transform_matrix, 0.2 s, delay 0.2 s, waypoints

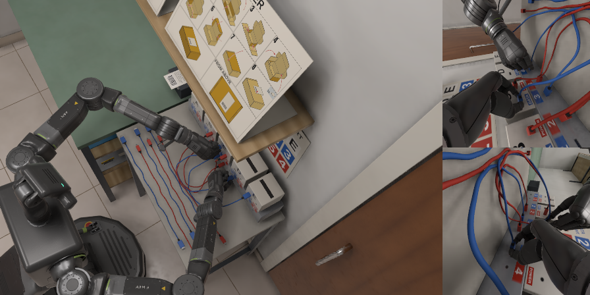R 676 -91 47, 83 0 -56, 1 100 1, 3, tips 16 35 124, 16 61 126, 7 45 63, -10 43 56, -22 42 51. L 678 20 127, 82 0 -57, 0 100 -1, 4, tips 17 -34 124, 16 -60 126, 7 -45 63, -10 -43 56, -22 -42 51. Base. Camera 270 -489 1544, 27 32 -91, 86 -50 8
right matrix: -0.561 0.006 0.827 0.676 0.015 1.000 0.003 -0.091 -0.827 0.014 -0.561 0.047; gripper: 0.003; thumb: 0.016 0.035 0.124; index: 0.016 0.061 0.126; middle: 0.007 0.045 0.063; ring: -0.010 0.043 0.056; little: -0.022 0.042 0.051
left matrix: -0.573 -0.005 0.819 0.678 -0.008 1.000 0.000 0.020 -0.819 -0.006 -0.573 0.127; gripper: 0.004; thumb: 0.017 -0.034 0.124; index: 0.016 -0.060 0.126; middle: 0.007 -0.045 0.063; ring: -0.010 -0.043 0.056; little: -0.022 -0.042 0.051
base: 0.000 0.000 0.000

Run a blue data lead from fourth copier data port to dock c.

right matrix: -0.564 0.007 0.826 0.673 0.004 1.000 -0.006 -0.089 -0.826 0.000 -0.564 0.045; gripper: 0.000; thumb: 0.018 0.062 0.113; index: 0.021 0.033 0.113; ring: -0.010 0.043 0.057
left matrix: -0.571 -0.014 0.821 0.675 -0.012 1.000 0.008 0.020 -0.821 -0.005 -0.571 0.127; gripper: 0.000; thumb: 0.018 -0.060 0.113; index: 0.021 -0.031 0.113; middle: 0.007 -0.045 0.064; ring: -0.010 -0.044 0.056; little: -0.021 -0.042 0.051
